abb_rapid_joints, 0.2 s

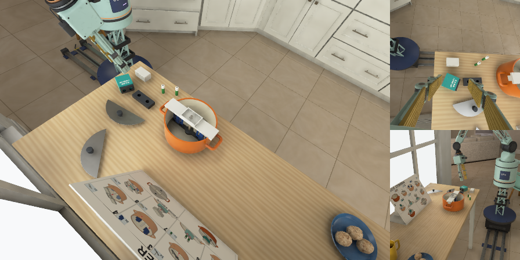R joints 43 43 108 32 39 27, 629 -408 1006, 17 30 -94, 98 -16 13, 88. Torso joints 235. Base. Camera 1190 -725 1539, -23 45 -86, 78 61 12
MoveAbsJ [43.3,42.5,108.0,32.4,38.9,27.5], vmax, fine, tool0;
g_MoveTo 87.6;
Set_torso [234.8];
Set_base [0.0,0.0,0.0];

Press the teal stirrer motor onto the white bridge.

MoveAbsJ [41.2,43.9,104.6,24.1,41.5,21.8], vmax, fine, tool0;
